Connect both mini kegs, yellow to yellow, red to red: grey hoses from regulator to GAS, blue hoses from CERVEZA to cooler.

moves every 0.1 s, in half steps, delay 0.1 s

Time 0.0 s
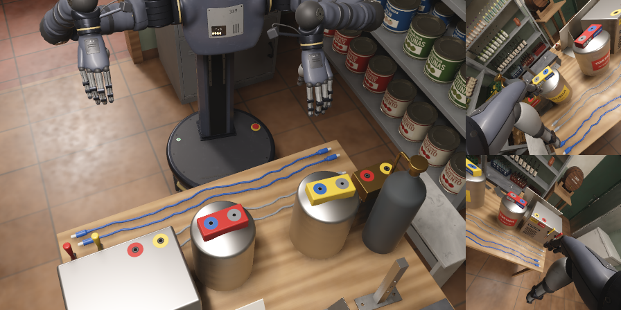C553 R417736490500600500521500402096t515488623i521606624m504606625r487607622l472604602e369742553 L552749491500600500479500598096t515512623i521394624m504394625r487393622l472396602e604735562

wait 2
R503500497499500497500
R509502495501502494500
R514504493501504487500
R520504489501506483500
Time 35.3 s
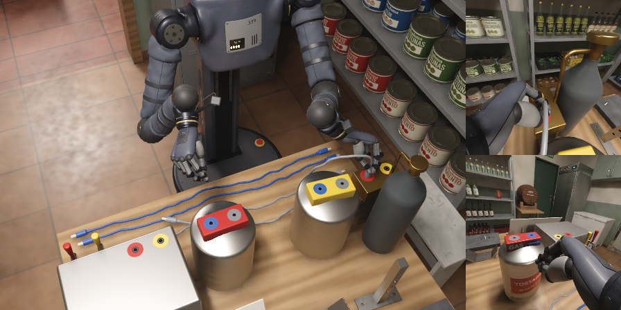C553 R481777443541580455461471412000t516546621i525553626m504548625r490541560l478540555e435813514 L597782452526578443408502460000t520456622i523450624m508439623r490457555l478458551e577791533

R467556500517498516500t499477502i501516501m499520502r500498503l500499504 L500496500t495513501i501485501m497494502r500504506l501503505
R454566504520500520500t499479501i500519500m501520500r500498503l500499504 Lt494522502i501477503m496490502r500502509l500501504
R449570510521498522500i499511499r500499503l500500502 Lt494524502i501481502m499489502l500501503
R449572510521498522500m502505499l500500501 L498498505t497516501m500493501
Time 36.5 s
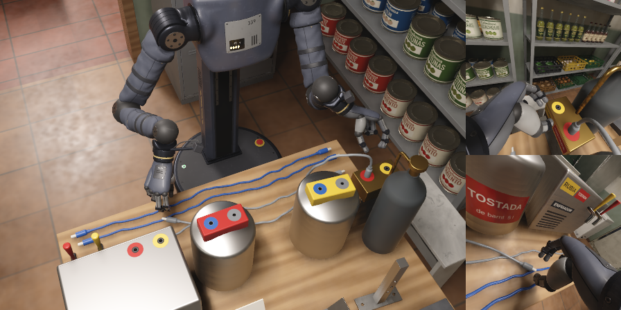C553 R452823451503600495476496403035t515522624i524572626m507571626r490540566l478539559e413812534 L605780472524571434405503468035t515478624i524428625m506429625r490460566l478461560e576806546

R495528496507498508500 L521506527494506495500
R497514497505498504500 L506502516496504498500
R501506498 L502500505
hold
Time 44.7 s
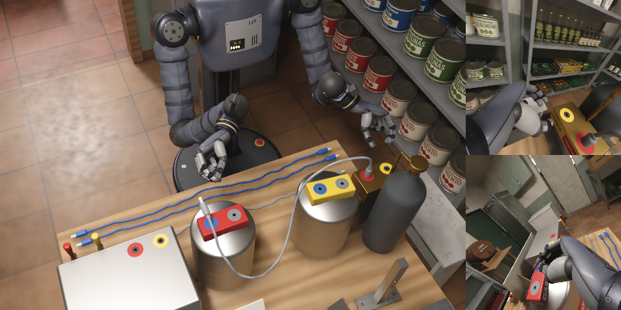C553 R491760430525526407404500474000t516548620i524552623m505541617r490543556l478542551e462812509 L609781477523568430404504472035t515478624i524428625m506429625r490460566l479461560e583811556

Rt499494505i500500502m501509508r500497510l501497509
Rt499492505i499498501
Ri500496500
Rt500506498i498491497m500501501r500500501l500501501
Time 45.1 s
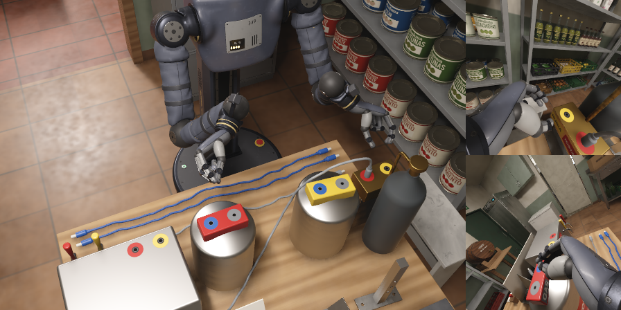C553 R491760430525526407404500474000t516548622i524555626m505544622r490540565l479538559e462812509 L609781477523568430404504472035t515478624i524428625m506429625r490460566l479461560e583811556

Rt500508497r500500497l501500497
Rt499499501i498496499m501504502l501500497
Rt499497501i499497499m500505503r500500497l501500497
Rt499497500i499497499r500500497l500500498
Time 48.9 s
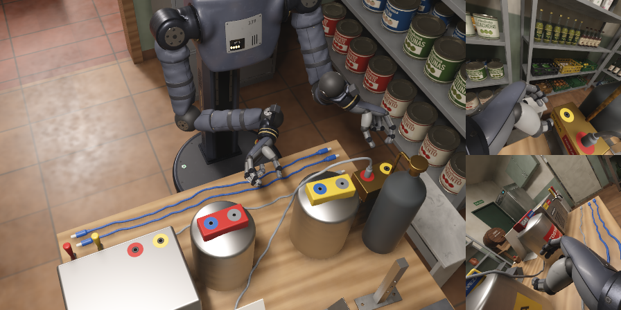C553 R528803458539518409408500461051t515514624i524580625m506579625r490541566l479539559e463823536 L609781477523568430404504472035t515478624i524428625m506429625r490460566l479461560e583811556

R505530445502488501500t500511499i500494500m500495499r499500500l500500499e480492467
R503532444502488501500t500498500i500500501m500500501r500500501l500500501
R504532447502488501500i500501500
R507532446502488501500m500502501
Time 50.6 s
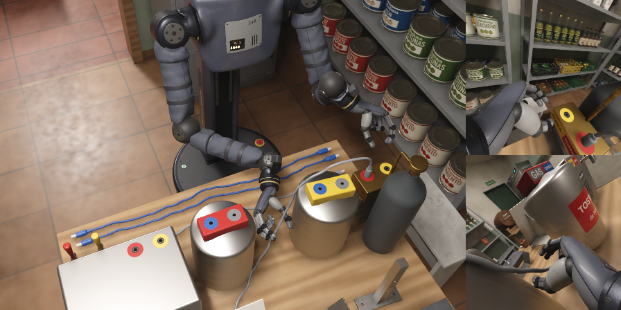C553 R537820425555521419417500444044t515518624i524576625m506577626r490541566l478539560e463817518 L609781477523568430404504472035t515478624i524428625m506429625r490460566l479461560e583811556

Rm500495500
Rt500503500i500496500m500496500
Rt500503500i500496500m500496500
Rt500503500i500496500m500495500
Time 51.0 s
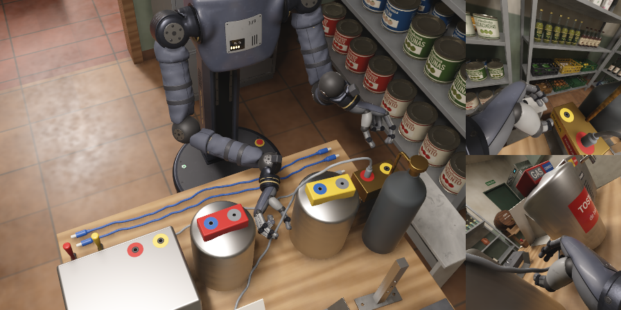C553 R537820425555521419417500444032t515523624i524570625m506569625r490541566l478539560e463817518 L609781477523568430404504472035t515478624i524428625m506429625r490460566l479461560e583811556

Rt500503500i500496500m500496500
Rt500503500i500496500m500496500
Rt500503500i500496500m500495500
Rt499504500i500496500m500495500
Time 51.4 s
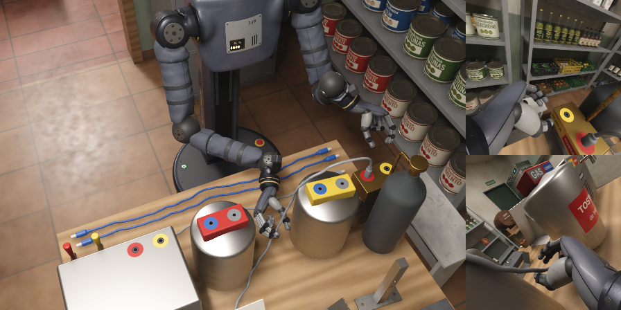C553 R537820425555521419417500444023t516526624i524565625m506564625r490541566l478539560e463817518 L609781477523568430404504472035t515478624i524428625m506429625r490460566l479461560e583811556

Ri500496500m500495500
Rt500504500i500495500m500495500
Rt500504500i500495500m500495500
Rt500504500i500495500m500495500
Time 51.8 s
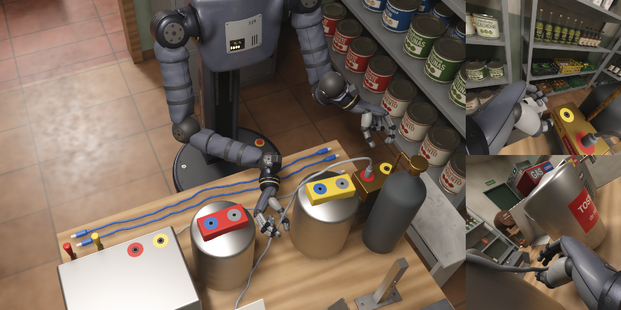C553 R537820425555521419417500444015t515530624i524561625m506559625r490541566l478539560e463817518 L609781477523568430404504472035t515478624i524428625m506429625r490460566l479461560e583811556

Rt500504500i500495500m500495500
Rt500504500i500495500m500495500
Rt500504500i500495500m500495500
Rt500504500i500495500m500495500
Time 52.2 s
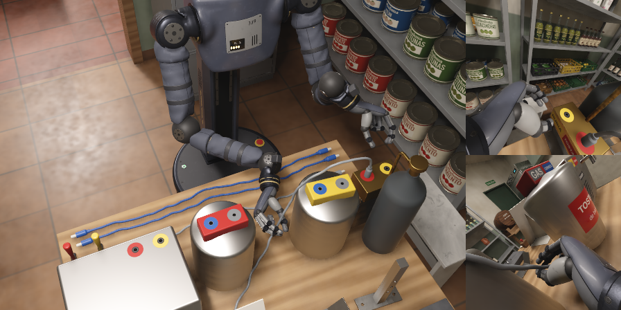C553 R537820425555521419417500444002t515535624i524554626m506551625r490541566l478539560e463817518 L609781477523568430404504472035t515478624i524428625m506429625r490460566l479461560e583811556

Rt500504500i500494499m500496500
Rt500505500
Rt500505500
Rt500506500
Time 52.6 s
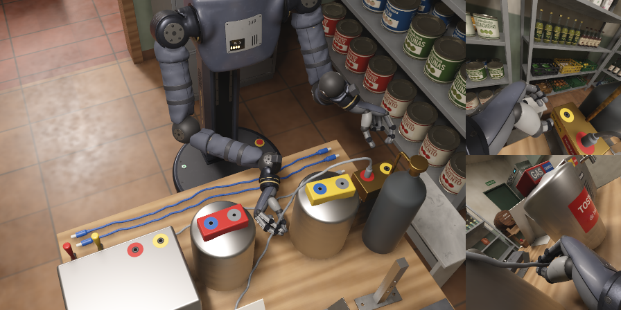C553 R537820425555521419417500444000t515538625i524548625m506548626r490541566l478539560e463817518 L609781477523568430404504472035t515478624i524428625m506429625r490460566l479461560e583811556

Rt500507499
Rt500508499m500498499
Rt500507498i499498499m500496498l500500499
Rt501513495i498494498m499493496r500500498l501501498
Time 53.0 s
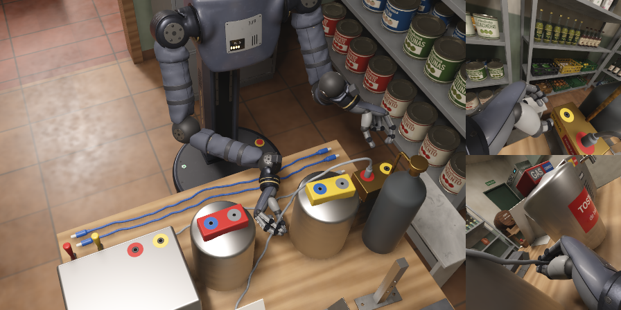C553 R537820425555521419417500444000t515541626i525549625m507549627r490541566l478539560e463817518 L609781477523568430404504472035t515478624i524428625m506429625r490460566l479461560e583811556

Rt501519492i497491496m498490494r500500497l501500497
Rt501519492m498490494l501500497
Rr500500497
Rr500500497l501500497
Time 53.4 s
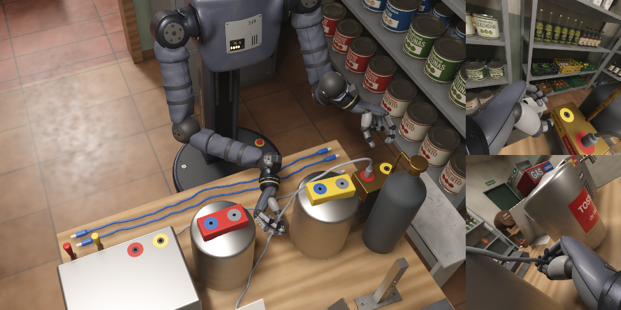C553 R537820425555521419417500444000t514545624i525548625m503546625r491540563l479539557e463817518 L609781477523568430404504472035t515478624i524428625m506429625r490460566l479461560e583811556

R493500510500498500500
R482498529501498503500i496492497r499500497l500500498
R471496544502496505500l500500498
R463496553503494508500r500501497e443512525
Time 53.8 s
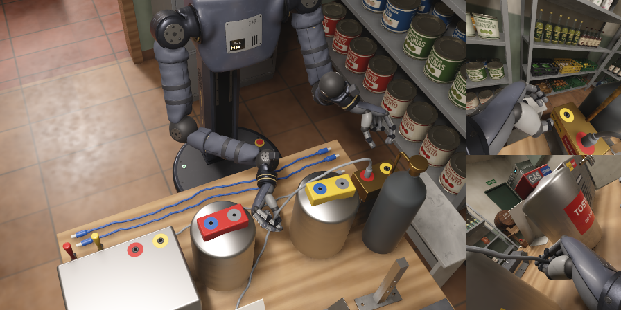C553 R534819429556522420418499443000t515546623i525549625m503546624r490540560l479539554e461818520 L609782477523568430404504472035t515478624i524428625m506429625r490460566l479461560e583811556

R459494556503490512500l500501498
R458492555504488515500r500501498
R456490555507486519500r499501498
R455488552507482523500l500501499e423494509
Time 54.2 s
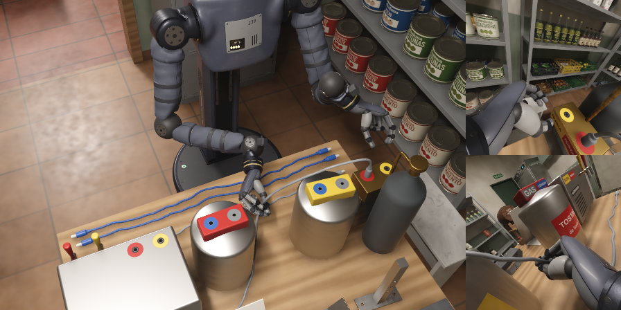C553 R526818442559531425423493436000t514546623i524548625m503546624r490541557l479540552e447820525 L609781477523568430404504472035t515478624i524428625m506429625r490460566l479461560e583811556

R456486550508480526500r500501499e420486501
R455486546508480526500r500502499l500501500e424480499
R456484544508480526500l500501500e427474496
R455486541508480526500e429470492
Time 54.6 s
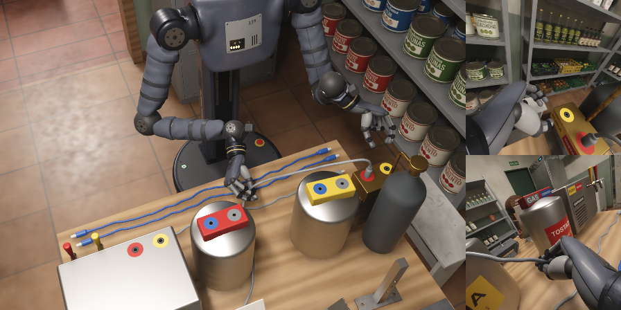C553 R516816453562547437436484425000t514546623i524548625m503545624r490543556l478541551e431818527 L609781477523568430404504472035t515478624i524428625m506429625r490460566l479461560e583811556

R457486538508480526500e432466489
R453486536510480526500e433460488
R451488535510480526500e431454487
R448490533507480527500e431448489
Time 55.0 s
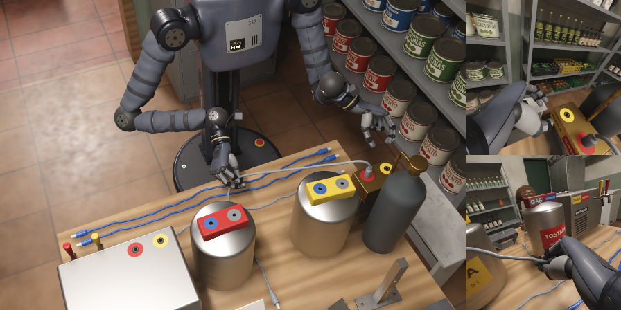C553 R507813462560563450452479415000t514546623i524548625m503545624r490543556l478542551e415810525 L609782477523568430404504472035t515478624i524428625m506429625r490460566l479461560e583811556

R449492530508482526500e434444490
R452494524508484521500e441444491
R464498517505490513500e455456493
R480502506504496506500e477478498
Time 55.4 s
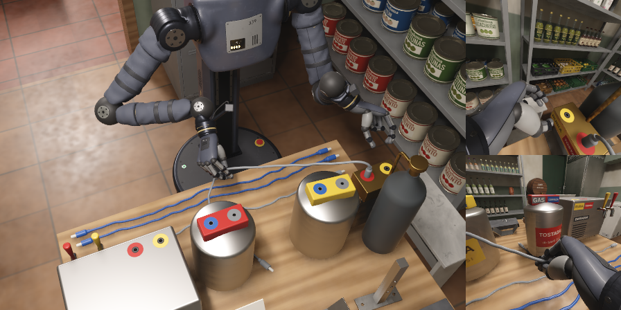C553 R497812469553575461467476408000t515546623i524549625m503545624r490543556l478542551e402799523 L609782477523568430404504472035t515478624i524428625m506429625r490460566l479461560e583811556

R491502500
R496502500500500500500
hold
R495502498
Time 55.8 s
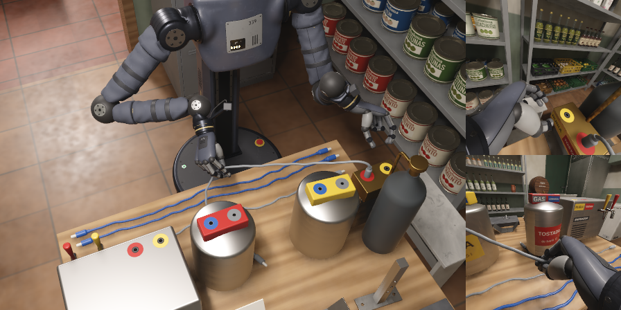C553 R496812470552577463469477408000t515546623i524549625m503545624r490543556l478542551e400797522 L609782477523568430404504472035t515478624i524428625m506429625r490460566l479461560e583811556

hold
hold
hold
R510488487502494505500
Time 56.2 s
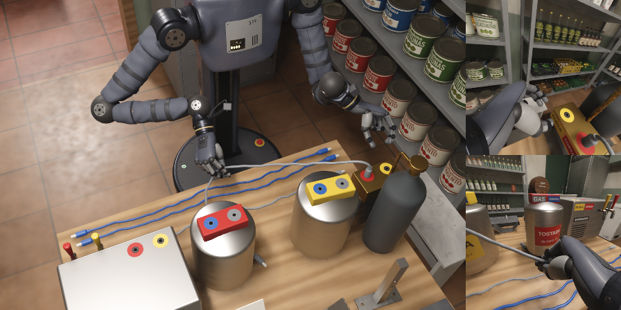C553 R496812470552577463470477408000t515546623i524549625m503545624r490543556l478542551e400797522 L609782477523568430404504472035t515478624i524428625m506429625r490460566l479461560e583811556

R524472476505486513500
R532462462506482516500
R539458452506478516500
R540452450506476516500
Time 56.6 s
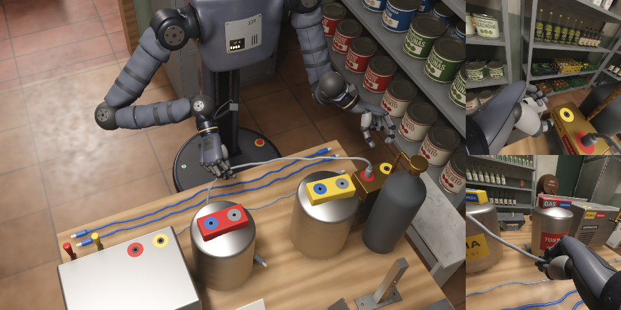C553 R501806464548583472482478404000t514546623i524549625m503545624r490543556l478542551e404796514 L609781477523568430404504472035t515478624i524428625m506429625r490460566l479461560e583811556

R536446455505478518500
R533440466506478520500e545462430
R530434478507478523500
R525430494505478522500
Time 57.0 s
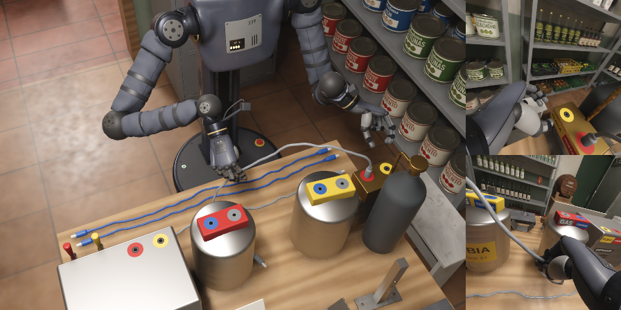C553 R508795456539591483502481402000t514546623i524549625m503545624r490543556l478542551e414790500 L609781477523568430404504472035t515478624i524428625m506429625r490460566l479461560e583811556

R520428509505480522500m502494497
R515430520505482522500
R515432526503484523500
R513434530503486523500e541432453
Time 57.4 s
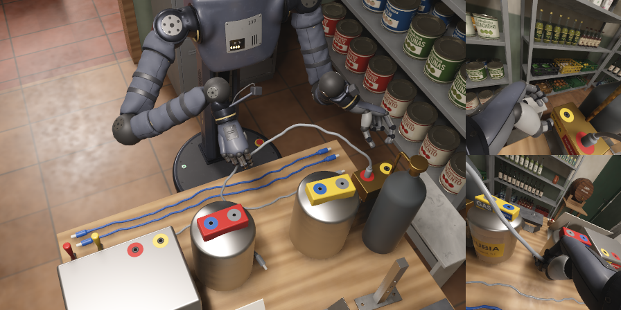C553 R512780458524597492519487403000t516546624i525549625m506545625r490543556l478542551e425781487 L609781477523568430404504472035t515478624i524428625m506429625r490460566l479461560e583811556

R511434534504486521500e531410455
R511434534504486521500e526402461
R512436532504486521500e529402469
R514440522504486520500e530410478
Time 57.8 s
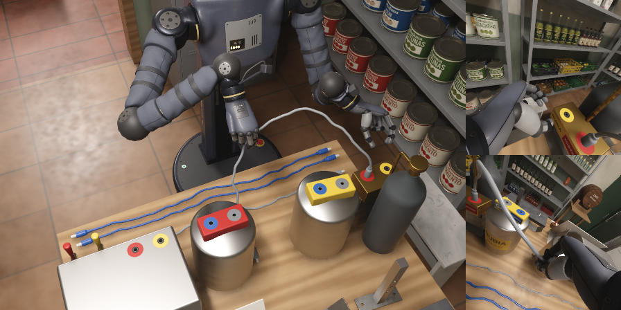C553 R514766465509600496531494405000t516546624i525549625m507546625r490543556l478542551e433763478 L609781477523568430404504472035t515478624i524428625m506429625r490460566l479461560e583811556

R516450514505488518500e531428485
R508472506502492510500e516458494
R503490503501496503500
hold
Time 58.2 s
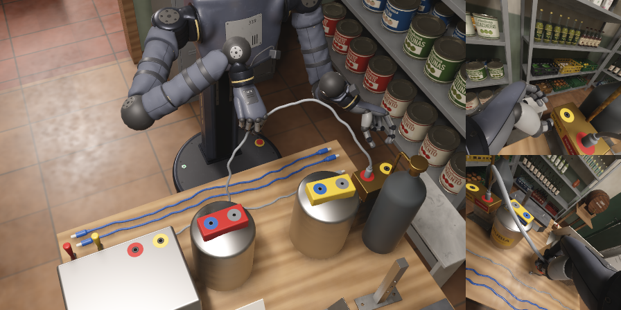C553 R516758468498600499538499408000t516546624i525549625m507546625r490543556l478542551e438748474 L609782477523568430404504472035t515478624i524428625m506429625r490460566l479461560e583811556

hold
hold
hold
R500500500
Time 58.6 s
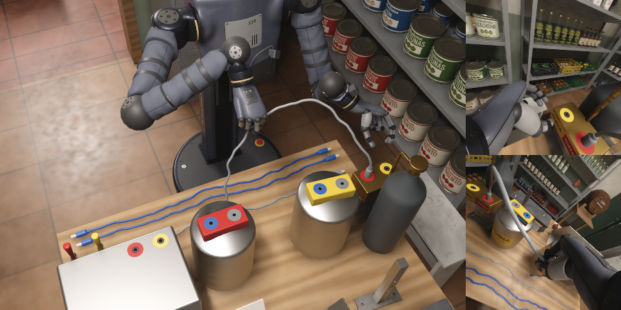C553 R516757468498600499538500408000t516546624i525549625m507546625r490543556l478542551e438748474 L609781477523568430404504472035t515478624i524428625m506429625r490460566l479461560e583811556

Lm500501500
L501502503503504499500t500499500
R500500500 L505504509508512497500t501486497i499507499m500507498r500500499l500500499
R509502500 L510508516511520494500t500497500i500503500m500502500r500500501l501500500
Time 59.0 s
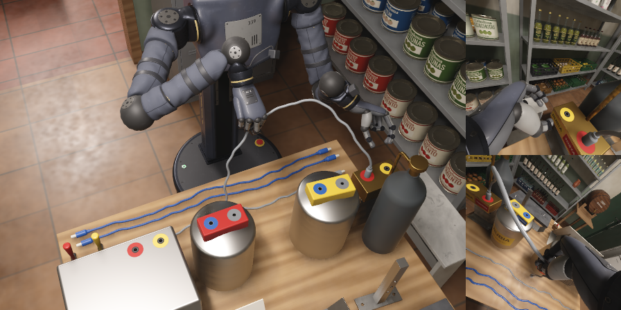C553 R516757468499600499538500408000t516546624i525549625m507546625r490543556l478542551e438748474 L609782477522569431403505474033t515478624i524429625m506430625r490460566l479461560e583811556

R520506500499498502500e508494497 L512510521516524494500t501487497i499506499m500507498r500500499l500500499
R533510500499496502500e517482497 L514512522519528493500t502474490i499514496m499514495r500500497l500499498
R545512498500496500500e520476496 L516514523519530493500t500496500i500502500m500502500r500500499l500499500
R555516499500494500500e528472497 L514514522519530493500t499513504i501494502m500493503r500500502l500500501e519502526
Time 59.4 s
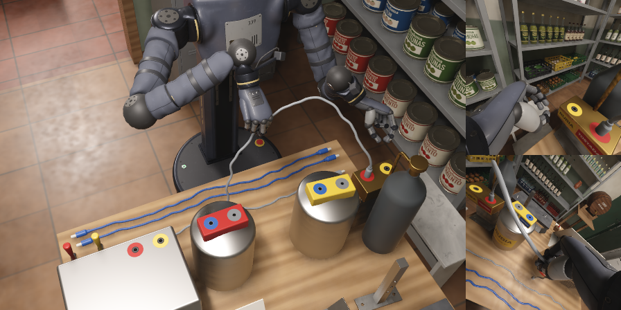C553 R521759468498600499540500408000t516546624i525549625m507546625r490543556l478542551e440746474 L612784482513576436401512494000t517456618i523441623m506442622r490460564l479460558e589812563

R560516498500494500500e529466498 L514512522519530493500r500500502e537496539
R563518497501494498500e534472498 L514514522519530493500
R563516497499494497500 L514512522519530491500
R563516497498492499500 L513512519519528493500
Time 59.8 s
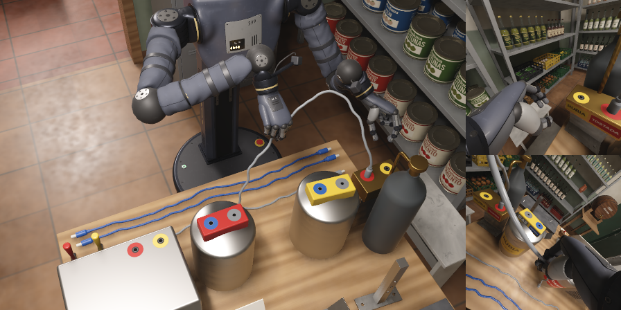C553 R534763467498600499544500410000t516546624i525549625m507546625r490543556l478542551e447740473 L614788487504584446403517519027t515474624i524432625m506432626r490460566l479461559e597812571

R563518497500492500500 L513514519519528493500t500501500
R562520499500494500500 L512514521519530493500
R561520501498494499500 L514512522517530492500
R560522503498492499500 L514512522517530492500
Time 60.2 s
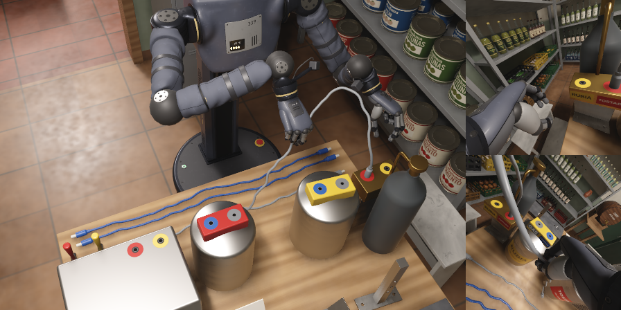C553 R547767467498600499549500413000t516546624i525549625m507546625r490543556l478542551e458741473 L617791492498591458411518542028t515475624i524432625m506432626r490460566l478461559e604810578

R559524505500492500500 L512514521519530493500
R553532509501494498500 L511514518519528491500e532478532
R544540513 L513514519519528491500
R529548518498498499500 L512514521519530493500
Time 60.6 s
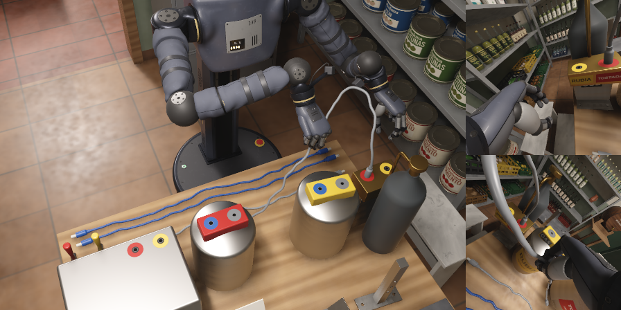C553 R560773468498600499553500415000t516546624i525549625m507546625r490543556l478542551e469743474 L620794496497596471424516563028t515475624i524432625m506432626r490460566l478461559e611806585

R517554521 L511514520519530493500
R507558523e505526502 L511512520519528493500
R502560525 L511514520519528493500
R502556525 L511514520519530493500
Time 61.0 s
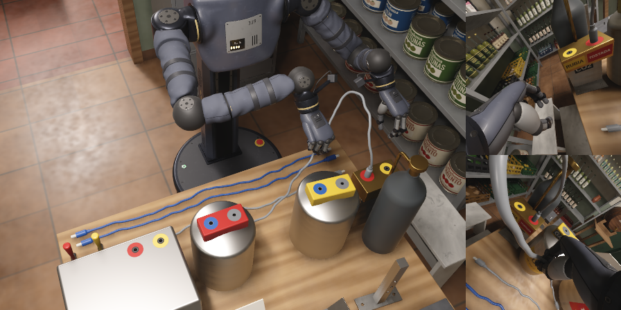C553 R563785472498600498554499416000t516546624i525549625m507546625r490543556l478542551e472749475 L623797502497599486440510580028t515475624i524432625m506432626r490460566l478461559e616802591

R503552523 L511514520519530493500
R503542519 L511512518517526492500
R501532512 L508510512513520495500
R501518507 L503506508508512497500
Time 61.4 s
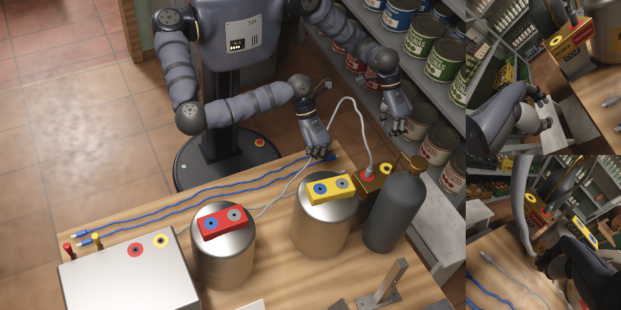C553 R564796477499600498554499416000t516546624i525549625m507546625r490543556l478542551e473755476 L625800506502600499459502591028t515475624i524432625m506432626r490460566l478461559e621797595

hold
hold
hold
hold
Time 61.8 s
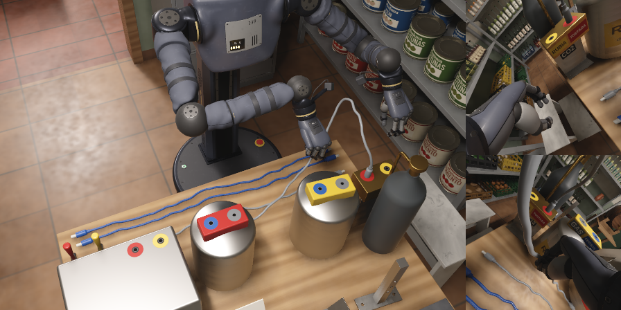C553 R564797478499600498554499416000t516546624i525549625m507546625r490543556l478542551e474757476 L626801507502600501462500592028t515475624i524432625m506432626r490460566l478461559e622796596

R508492512
R515484524
R521476536
R524474539e535482509
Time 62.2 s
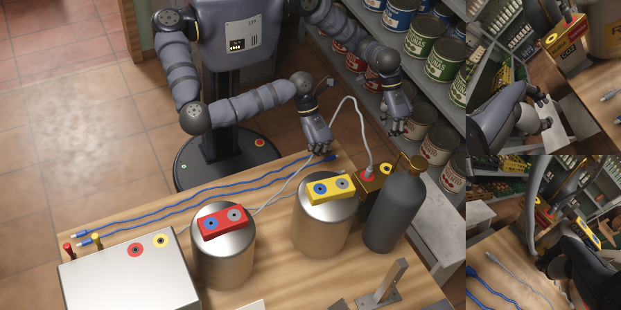C553 R566795481499600498554499416000t516546624i525549625m507546625r490543556l478542551e476756477 L625801507502600501462500592028t515475624i524432625m506432626r490460566l478461559e622796596

R525474542e539478511
R524474539
R521478536502500501500
R518480528
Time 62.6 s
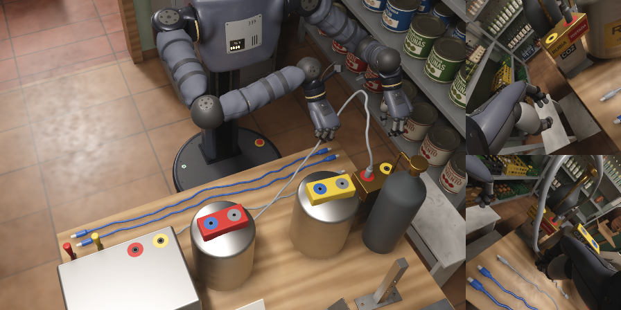C553 R571790489499600498554499416000t516546624i525549625m507546625r490543556l478542551e484752479 L626801507502600501462500592028t515475624i524432625m506432626r490460566l478461559e622796596

R510488516
hold
hold
hold
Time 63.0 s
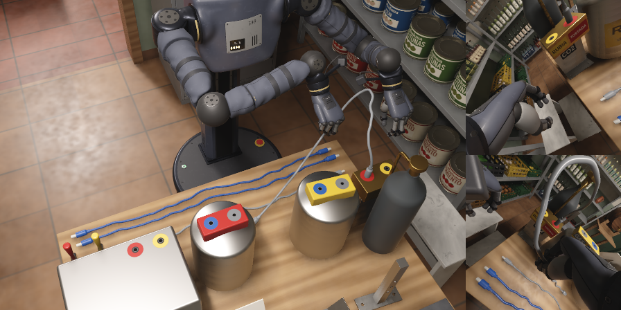C553 R574788493498600499553500416000t516546624i525549625m507546625r490543556l478542551e488751481 L626801507502600501462500592028t515475624i524432625m506432626r490460566l478461559e622796596

hold
hold
hold
hold
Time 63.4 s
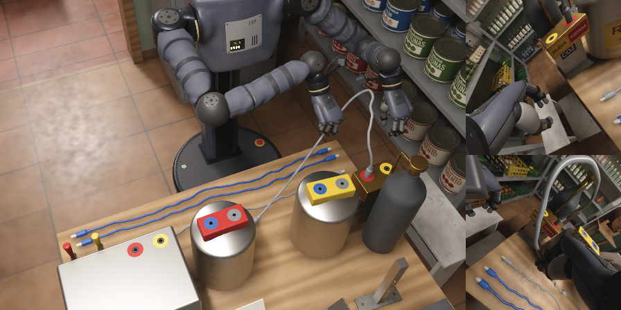C553 R574788493498600499554500416000t516546624i525549625m507546625r490543556l478542551e488751481 L626801507502600501462500592028t515475624i524432625m506432626r490460566l478461559e622796596

hold
hold
hold
R482486492500502500500
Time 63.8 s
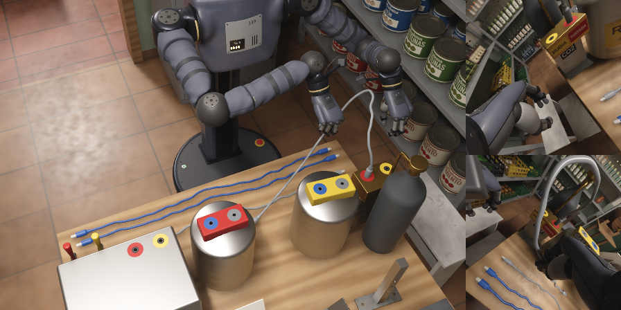C553 R574788493498600499554500416000t516546624i525549625m507546625r490543556l478542551e488751481 L626801507502600501462500592028t515475624i524432625m506432626r490460566l478461559e622796596

R462472483
R445462475499502497500
R439456470
R436454467500500496500
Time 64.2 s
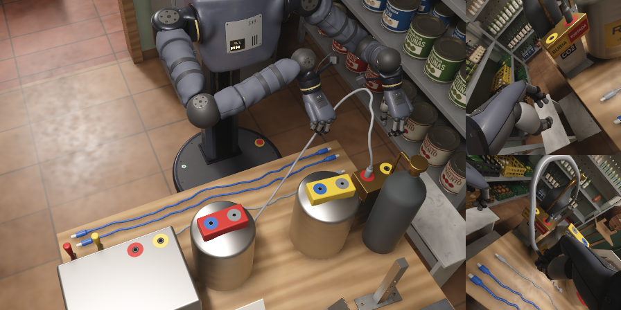C553 R565782489500600498552499415000t516546624i525549625m507546625r490543556l478542551e481750478 L626801507502600501462500592028t515475624i524432625m506432626r490460566l478461559e622796596

R436454467e429480481
R437454469501500498500e432476485 Le500498500
R436452471501502498500
R435452473500506500500
